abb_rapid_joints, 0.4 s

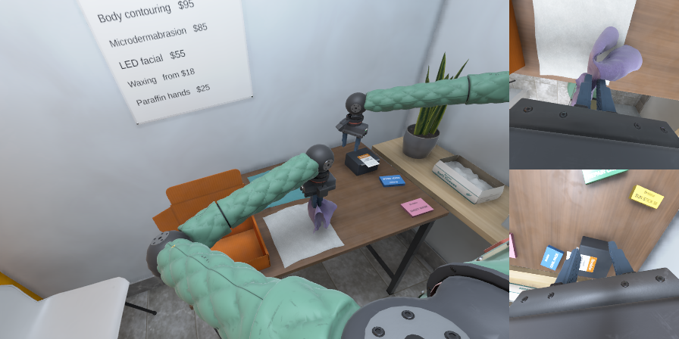R joints 83 52 -97 95 84 -78 -67, 815 -332 182, 0 0 -100, 93 37 0, 48. L joints 61 30 -78 119 66 -98 77, 596 -9 176, 0 0 -100, -12 -99 0, 10. Torso joints 810. Base. Camera 100 354 856, 74 -22 -64, -38 -92 -12
T_ROB_R: MoveAbsJ [82.5,51.8,-96.8,95.4,83.6,-77.6,-67.2], vmax, fine, tool0;
T_ROB_R: g_MoveTo 48.1;
T_ROB_L: MoveAbsJ [61.1,30.3,-78.4,118.5,66.1,-98.0,76.9], vmax, fine, tool0;
T_ROB_L: g_MoveTo 9.9;
Set_torso [810.5];
Set_base [0.0,0.0,0.0];

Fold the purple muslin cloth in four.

T_ROB_R: MoveAbsJ [82.5,51.8,-96.8,95.4,83.6,-77.6,-67.3], vmax, fine, tool0;
T_ROB_L: MoveAbsJ [61.0,37.3,-77.7,120.4,67.0,-96.0,72.8], vmax, fine, tool0;
T_ROB_L: g_MoveTo 5.1;
Set_base [0.0,0.1,0.0];
